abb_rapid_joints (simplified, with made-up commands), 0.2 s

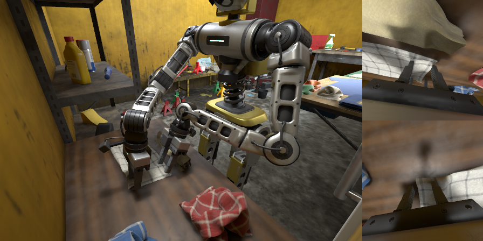R joints 55 -14 -65 46 35 -81 -127, 505 92 846, 18 1 -98, 2 -100 0, 44. L joints 20 24 -56 115 6 -91 60, 393 83 849, 47 1 -88, -2 100 0, 44. Torso joints 483. Base. Camera 580 517 1269, -45 -76 -46, -85 52 -2
T_ROB_R: MoveAbsJ [54.5,-14.1,-64.8,46.4,34.7,-81.1,-126.8], v10, fine, tool0;
T_ROB_R: g_MoveTo 44.1;
T_ROB_L: MoveAbsJ [19.7,23.6,-55.8,114.7,5.6,-91.0,59.9], v10, fine, tool0;
T_ROB_L: g_MoveTo 44.1;
Set_torso [483.1];
Set_base [0.0,0.0,0.0];

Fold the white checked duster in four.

T_ROB_R: MoveAbsJ [54.1,-12.5,-64.8,48.8,34.8,-82.0,-126.6], v50, fine, tool0;
T_ROB_R: g_MoveTo 46.0;
T_ROB_L: MoveAbsJ [20.0,22.5,-56.1,114.5,5.2,-91.8,60.1], v40, fine, tool0;
T_ROB_L: g_MoveTo 46.0;
Set_base [-0.2,0.1,0.0];
